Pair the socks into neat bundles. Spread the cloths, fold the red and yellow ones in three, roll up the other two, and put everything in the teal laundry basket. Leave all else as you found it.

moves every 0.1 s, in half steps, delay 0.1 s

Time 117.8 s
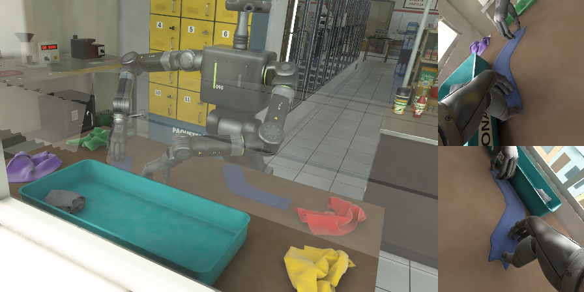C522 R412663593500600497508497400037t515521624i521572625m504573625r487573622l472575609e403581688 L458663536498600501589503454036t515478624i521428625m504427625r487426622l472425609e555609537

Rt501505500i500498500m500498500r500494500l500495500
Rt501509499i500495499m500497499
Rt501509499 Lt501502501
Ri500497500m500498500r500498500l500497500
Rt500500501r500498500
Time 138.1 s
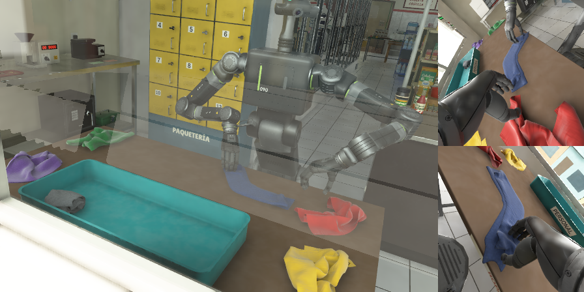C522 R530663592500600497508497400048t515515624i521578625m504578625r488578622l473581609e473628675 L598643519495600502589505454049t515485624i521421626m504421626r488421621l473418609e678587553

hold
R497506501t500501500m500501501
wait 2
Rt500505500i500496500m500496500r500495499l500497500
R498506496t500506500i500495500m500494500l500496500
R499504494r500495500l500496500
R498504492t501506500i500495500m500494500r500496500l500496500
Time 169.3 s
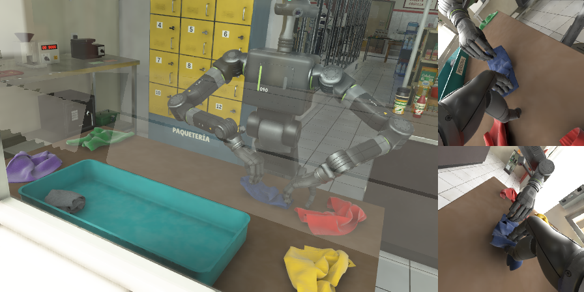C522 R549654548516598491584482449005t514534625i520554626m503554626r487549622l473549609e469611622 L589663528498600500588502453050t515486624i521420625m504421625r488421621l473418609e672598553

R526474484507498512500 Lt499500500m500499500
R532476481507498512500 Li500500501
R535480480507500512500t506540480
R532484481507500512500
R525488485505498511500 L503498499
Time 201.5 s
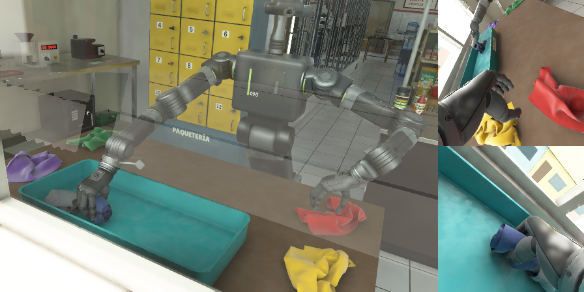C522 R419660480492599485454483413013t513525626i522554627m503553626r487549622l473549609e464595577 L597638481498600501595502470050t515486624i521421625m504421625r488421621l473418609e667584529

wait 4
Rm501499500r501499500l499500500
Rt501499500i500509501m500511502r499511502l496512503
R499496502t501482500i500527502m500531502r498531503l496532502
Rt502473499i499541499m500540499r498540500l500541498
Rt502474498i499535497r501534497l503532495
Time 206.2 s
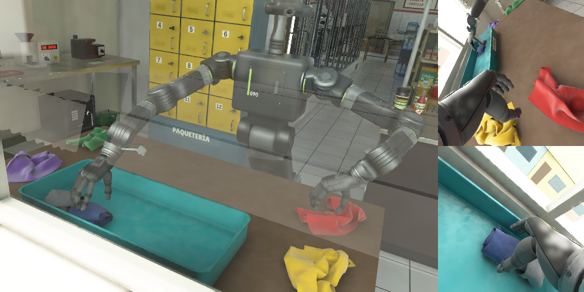C522 R420648483492598484455482412093t515492624i521599626m504602626r487602622l472601604e453593587 L597638481498600501595502470050t515486624i521421625m504421625r488421621l473418609e667584529

R507452512500496500500
R508454510
R506456509500496500500
R506462509
R504472508
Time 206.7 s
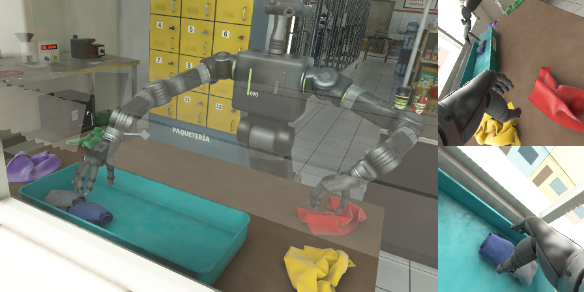C522 R422637485492598484458482411093t515492624i521598626m504602626r487602622l472601604e448589592 L597638481498600501595502470050t515486624i521421625m504421625r488421621l473418609e667584529

R503480507498498499500
R501488506
hold
hold
hold
B496500500
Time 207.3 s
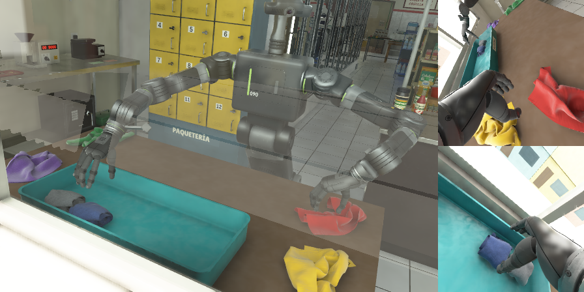C522 R422632486493598483459482411093t515492624i521598626m504602626r487602622l472601604e446588594 L597638481498600501595502470050t515486624i521421625m504421625r488421621l473418609e667584529

B484500500
R501496506500500500500 B468500500
B454500500
B446500500
B445500500
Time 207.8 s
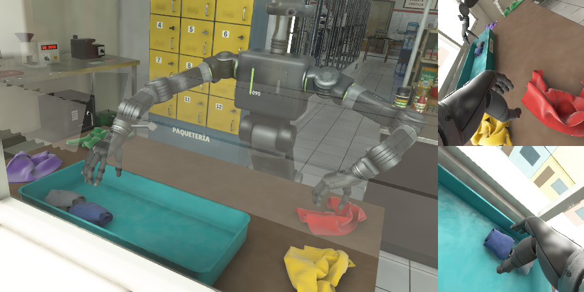C522 R428633495493598484459483410093t515492624i521598626m504602626r487602622l472601604e451588605 L602638490498600502595502470050t515486624i521421625m504421625r488421621l473418609e673583540

B451500499
B463500499
B479500500
hold
hold
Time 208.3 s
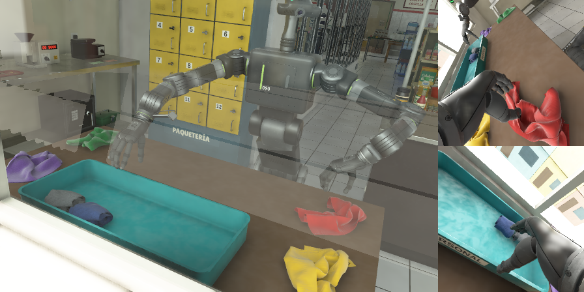C522 R439631517493598483459481411093t515492624i521598626m504602626r487602622l472601604e462588624 L613637512498600501595502470050t515486624i521421625m504421625r488421621l473418609e683584559

hold
hold
hold
hold
hold
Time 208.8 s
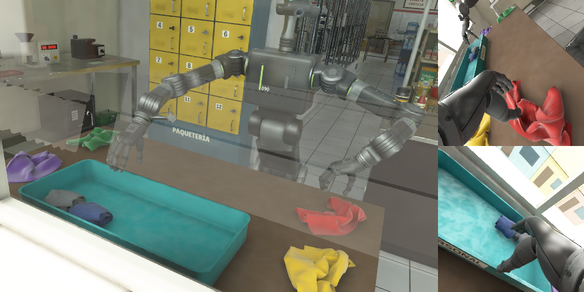C522 R438633515493598484459482411093t515492624i521598626m504602626r487602622l472601604e462588624 L612638511498600501595502470050t515486624i521421625m504421625r488421621l473418609e683584559

hold
hold
hold
R517494507500498500500t500503500m500499500r500499500l500498501 L500494500500496500500t500498500i500502500m500502500r500502500l500501500
R539492510503494499500t500509500i500498499m500493500r500493500l500494503 L499492494500492500500t500495500i500505500m500505500r500505500l500504500
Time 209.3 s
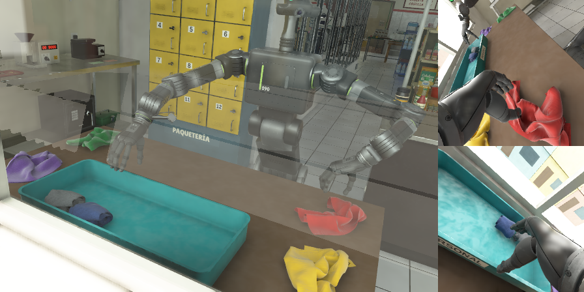C522 R438633515493598484459482411093t515492624i521598626m504602626r487602622l472601604e462588624 L612638511498600502595502470050t515486624i521421625m504421625r488421621l473418609e683584559

R564492512503492499500t500513500i500494499m500489500r500489500l500491504 L498490489500488500500m500505500
R580492513504490498500t500512500m500489500r500489500l501491504 L496488485499484502500t500496500i500505500m500505500r500505500l500504500
R588492513504488498500t500512500i501497498m500488500r500489500l501491502 L495488482497482501500t500496500i500504500m500504500r500504500l500504500
R589492512504486498500t500513500i501494499m500488500r500489500l500489501 L495488482498482499500t500496500l500504500
R591494511506486499500t500512500i500490500m500488500r500489500l500487500 L495488482500482500500t500493499i500503500m500502500
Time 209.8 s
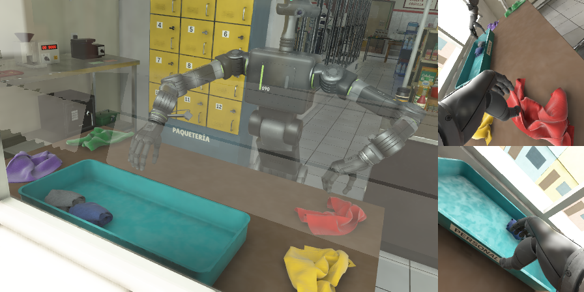C522 R455631518495599486466485407067t515508624i521592626m504589626r487588622l473590609e461590626 L612636507498600501598503481038t516480624i521428625m504428625r488427621l472424609e683584559

R590494510506488499500t500510500i500489500m500488500r500488500l500488500e506500492 L495488482500482500500t499499500i500501500
R590496510504488498500t500503500i500489500m500494500r500495500l500495500e507500490 L495488482500482500500t500495499i500503499m500502499
R587496511504488498500t500502500i500489500m500494500r500494500l500497500e510502485 L494488484499482502500t500502500i500499500m500499500
R588496509506486499500t500502500i500495500e515504481 L494490484497482501500m500499500
R589496507506486499500t500499500i500499500m500499500e518504476 L494490484498482499500
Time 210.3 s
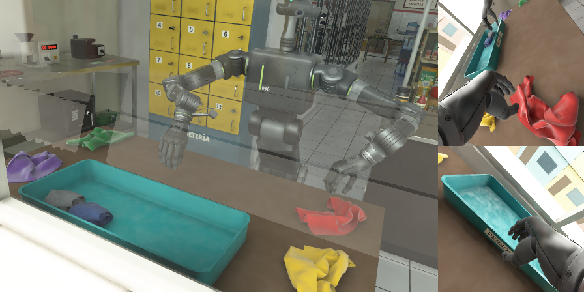C522 R479630520497599489476489403040t515520624i521575626m504573626r487575622l473575609e462591624 L610634502497600501600503498029t515475624i521431625m504430625r488428621l472426609e682583559

R590496506504488498500t501507499i500496499m500497499l500499500e520504475 L494492484500482500500
R590498506504488498500t500502500i500497500m500500499e523504472 L494492484500482500500
R589498504503490499500t500505499i500497499m500498499e527506470 L494492484498482499500
R593500505503494499500t500499500i500500501m500501500e532506466 L494492484498482499500
R595504506503496499500i500501500 L493494486500482500500
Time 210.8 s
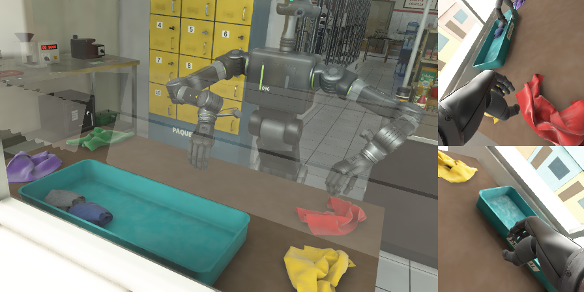C522 R502630521499600493487493401031t515524624i521570625m504570625r487572622l473574609e468592618 L609632497498600500599502514033t515477624i521429625m504429625r488428621l472426609e682583558

R597502503501496498500 L494492484499482502500
R598504501501494498500 L494492484499482502500
R598506501 L495492487500484500500
R598506501502496501500 L495492487498484499500
R601508501502494501500e559504460 L493494486498482499500
